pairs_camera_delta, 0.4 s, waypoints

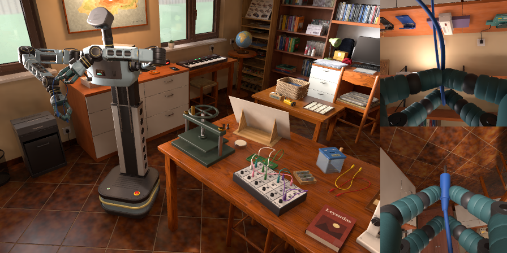R -686 -50 1525, 41 91 -7, 84 -35 42, 5, tips 19 -9 131, 19 12 131, -19 5 130, -19 -5 130. L -629 -219 1343, -74 65 -17, 53 40 -74, 0, tips 19 4 109, 19 -7 109, -19 -6 129, -19 7 129. Base. Camera 1730, 0 -88 -47

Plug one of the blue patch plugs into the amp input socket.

R: position x=+0 y=+0 z=+0 grip=-5 thumb thumb_x=+0 thumb_y=+15 thumb_z=-7 index index_x=+0 index_y=-25 index_z=-14 middle middle_x=+0 middle_y=-20 middle_z=-12 ring ring_x=+0 ring_y=+20 ring_z=-12 | L: position x=+0 y=+0 z=+0 thumb thumb_x=+0 thumb_y=-14 thumb_z=-12 index index_x=+0 index_y=+21 index_z=-22 middle middle_x=+0 middle_y=+3 middle_z=-1 ring ring_x=+0 ring_y=-4 ring_z=-1 | base forward=+8 left=-4 turn_left=+1.0
